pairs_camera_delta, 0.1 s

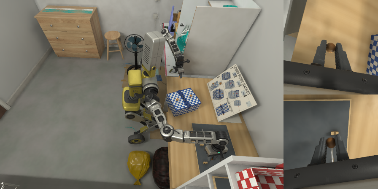R 434 398 906, 3 79 61, -99 12 -10, 19. L 366 -174 1373, 26 64 72, 8 73 -68, 20. Base. Camera 1068, 1 -62 -79

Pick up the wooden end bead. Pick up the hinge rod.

R: position x=+7 y=-34 z=+14 rotation rx=-0.5 ry=-2.3 rz=-2.7 grip=-19 | L: position x=-38 y=-3 z=-13 rotation rx=-5.9 ry=-17.9 rz=-3.1 grip=-20
